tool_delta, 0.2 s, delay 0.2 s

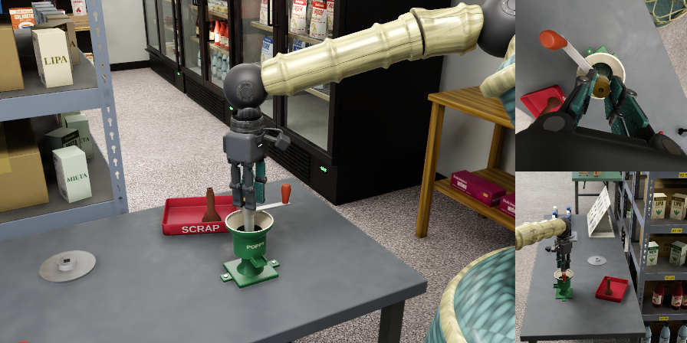R -24 477 945, 0 100 -1, -49 -1 -87, 25. Camera 664, 0 41 91, 100 1 0

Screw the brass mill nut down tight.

R500501500499499603476
